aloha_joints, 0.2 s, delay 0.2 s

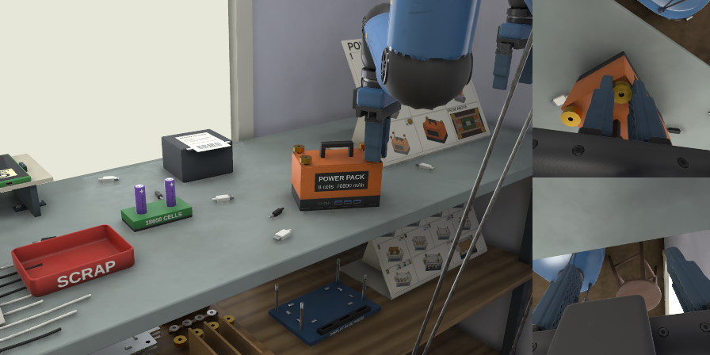R joints 40 2 113 0 -115 -40, 351 -443 189, 0 0 -100, 0 -100 0, 94. L joints -40 2 97 0 -99 60, 361 -23 105, 0 0 -100, -34 94 0, 19. Torso joints 830. Base. Camera -272 706 417, 75 -56 -36, -60 -80 0
[-0.704, 0.034, 1.700, 0.000, -1.735, 1.055, 0.21, 0.698, 0.034, 1.967, 0.000, -2.000, -0.699, 1.00, 0.830, 0.000, 0.000, 0.000]

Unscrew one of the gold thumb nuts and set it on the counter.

[-0.702, 0.033, 1.700, 0.002, -1.734, 2.007, 0.13, 0.698, 0.035, 1.966, 0.000, -2.000, -0.699, 1.00, 0.830, 0.000, 0.000, 0.000]
